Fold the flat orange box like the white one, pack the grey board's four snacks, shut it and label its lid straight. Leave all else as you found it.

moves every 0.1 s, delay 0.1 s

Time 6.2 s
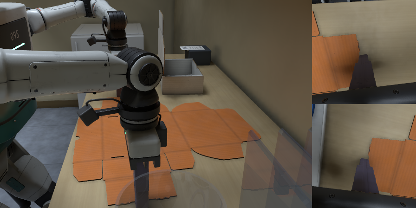C525 R494603351500600498482502598000e429526316 L469603485500600502481498598000e436529551

R496477516 L493476491498499500500e498488499
R496470522 L503470481e506482489
R495471525e503485507 L505470477
R497481516 L504481485
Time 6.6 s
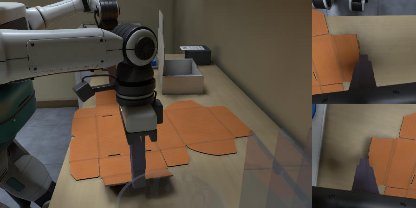C525 R492592357501600498478503598000e429523317 L463593483500600503477497597000e434525552

R504495502 L504494501
R525500497 L521500514
R544500504 L542501517
R548504522 L553504503
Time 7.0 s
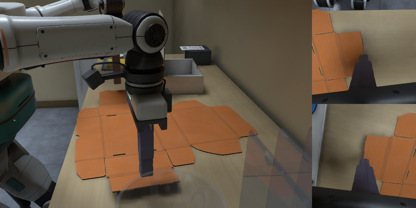C525 R496589358500600500478501597000e432521320 L467589484500600501478499597000e434523551

R540510539 L552509484
R526523543 L541523472
R513534538e521510526 L527535472e523512470
R505528522 L513529482e512508483
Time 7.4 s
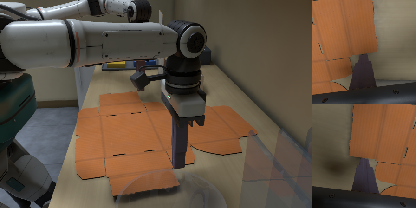C525 R514597373500600500478500597000e447523336 L489597479499600500478499597000e444527540

R501514508 L504515493
R499505502 L500505499
hold
hold
